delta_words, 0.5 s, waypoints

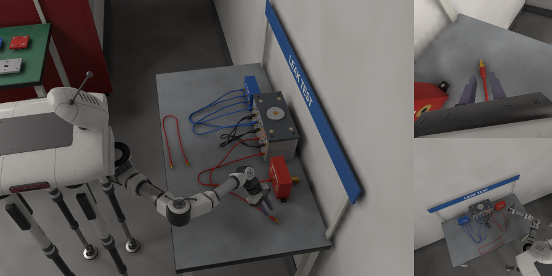R 257 1571 884, 50 76 -41, -62 -1 -78, 29. Base. Camera 1621, -1 76 64, 100 2 0

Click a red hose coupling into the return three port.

R right 21 down 36 near 18 tipaway 0 B500500500
